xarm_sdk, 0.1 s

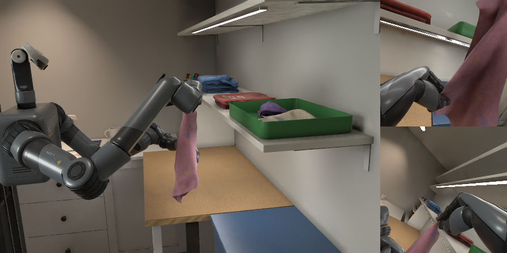R 624 -136 1277, 23 73 -64, 21 61 77, 0, tips 14 42 123, 24 49 124, 6 48 124, -13 48 121. L 627 -93 1050, 18 -79 -58, -98 -10 -16, 0, tips 17 -36 124, 24 -49 125, 6 -53 127, -13 -47 121. Base. Camera 399 -1322 1463, 18 96 -22, 98 -19 -4
right.set_servo_cartesian([624.2, -135.9, 1276.8, 129.9, -0.5, 162.0])
right.set_gripper_position(0)
right.move_thumb(14.5, 42.2, 123.2)
right.move_index(23.6, 48.5, 124.3)
right.move_middle(5.6, 47.8, 124.4)
right.move_ring(-12.6, 47.7, 121.1)
left.set_servo_cartesian([626.9, -92.7, 1050.3, -164.4, -53.0, -96.7])
left.set_gripper_position(0)
left.move_thumb(16.8, -35.6, 124.2)
left.move_index(23.7, -49.4, 124.6)
left.move_middle(5.6, -52.6, 126.9)
left.move_ring(-12.6, -47.4, 120.8)
base.move(0.0, 0.0, 0.0)

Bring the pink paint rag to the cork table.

right.set_servo_cartesian([624.5, -132.2, 1274.5, 130.0, -1.0, 158.0])
right.move_thumb(21.2, 72.3, 108.4)
right.move_index(21.8, 29.9, 115.1)
right.move_middle(5.6, 38.9, 119.8)
right.move_ring(-12.7, 47.6, 121.1)
left.set_servo_cartesian([629.7, -79.5, 1052.6, -163.6, -49.9, -96.8])
left.move_thumb(20.9, -69.2, 108.6)
left.move_index(21.8, -30.2, 115.1)
left.move_middle(5.6, -38.8, 119.5)
left.move_ring(-12.2, -48.1, 120.5)
base.move(-0.1, 0.0, 0.0)
